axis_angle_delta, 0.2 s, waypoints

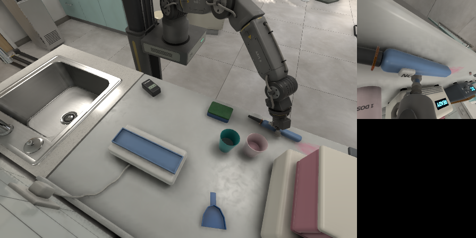R 690 -353 12, 40 -25 -88, 73 66 15, 40. Base. Camera 482 -814 582, -25 51 -82, 89 45 0

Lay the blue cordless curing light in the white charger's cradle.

position: -0.4 1.1 0.0; rotation: 0.55 0.83 -0.09 0.1
base: 0.0 0.0 0.0
